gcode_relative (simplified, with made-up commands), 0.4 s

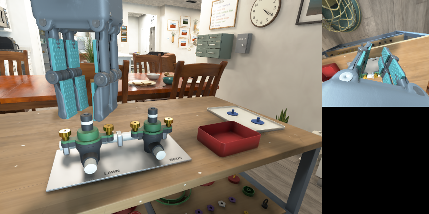R 456 375 1038, 0 0 -100, 64 77 -1, 30. Camera 221 424 1105, 79 -53 -31, -55 -83 4

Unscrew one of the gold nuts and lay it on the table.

G91 G1 X59.8 Y11.8 Z-9.0 A-0.1 B-0.1 C-39.7 S30.8
